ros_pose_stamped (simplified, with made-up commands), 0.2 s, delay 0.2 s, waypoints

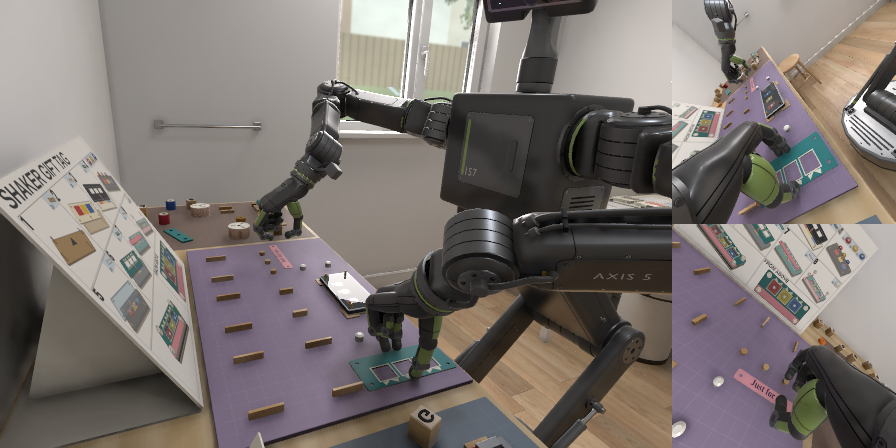R 461 -212 43, -1 -1 -100, 100 0 -1, 13, tips 18 27 106, 17 67 107, 6 43 75, -10 40 66, -21 39 60. L 407 204 21, 2 -2 -100, -1 100 -2, 43, tips 14 -19 124, 24 -75 125, 7 -78 125, -10 -43 56, -22 -42 51. Base. Camera 683 567 345, -40 -86 -31, -91 40 5
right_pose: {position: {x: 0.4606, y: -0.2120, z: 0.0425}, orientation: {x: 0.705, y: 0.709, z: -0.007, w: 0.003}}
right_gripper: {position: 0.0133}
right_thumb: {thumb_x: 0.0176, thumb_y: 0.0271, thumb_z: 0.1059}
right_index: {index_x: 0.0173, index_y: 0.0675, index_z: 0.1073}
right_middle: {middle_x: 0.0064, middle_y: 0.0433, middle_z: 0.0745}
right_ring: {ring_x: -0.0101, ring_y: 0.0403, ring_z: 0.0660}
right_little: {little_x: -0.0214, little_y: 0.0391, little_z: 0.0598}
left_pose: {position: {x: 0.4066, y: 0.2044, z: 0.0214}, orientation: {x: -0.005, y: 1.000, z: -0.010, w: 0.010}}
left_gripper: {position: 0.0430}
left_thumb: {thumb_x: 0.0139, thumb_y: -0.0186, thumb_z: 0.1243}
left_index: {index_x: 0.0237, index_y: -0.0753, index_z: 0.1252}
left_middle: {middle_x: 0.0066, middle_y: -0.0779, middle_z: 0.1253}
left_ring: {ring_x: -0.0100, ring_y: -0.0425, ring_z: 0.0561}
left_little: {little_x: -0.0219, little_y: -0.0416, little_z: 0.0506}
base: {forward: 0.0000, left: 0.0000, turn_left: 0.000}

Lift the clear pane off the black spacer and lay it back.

right_pose: {position: {x: 0.4606, y: -0.2126, z: 0.0426}, orientation: {x: 0.705, y: 0.709, z: -0.007, w: 0.002}}
right_gripper: {position: 0.0134}
right_thumb: {thumb_x: 0.0176, thumb_y: 0.0270, thumb_z: 0.1059}
right_index: {index_x: 0.0173, index_y: 0.0673, index_z: 0.1073}
right_middle: {middle_x: 0.0064, middle_y: 0.0434, middle_z: 0.0738}
right_ring: {ring_x: -0.0103, ring_y: 0.0403, ring_z: 0.0653}
right_little: {little_x: -0.0213, little_y: 0.0385, little_z: 0.0582}
left_pose: {position: {x: 0.4065, y: 0.2046, z: 0.0208}, orientation: {x: -0.002, y: 1.000, z: -0.010, w: 0.011}}
left_gripper: {position: 0.0604}
left_thumb: {thumb_x: 0.0152, thumb_y: -0.0077, thumb_z: 0.1243}
left_index: {index_x: 0.0237, index_y: -0.0835, index_z: 0.1253}
left_middle: {middle_x: 0.0064, middle_y: -0.0840, middle_z: 0.1253}
left_ring: {ring_x: -0.0099, ring_y: -0.0400, ring_z: 0.0658}
left_little: {little_x: -0.0209, little_y: -0.0396, little_z: 0.0573}
base: {forward: -0.0003, left: -0.0006, turn_left: 0.000}
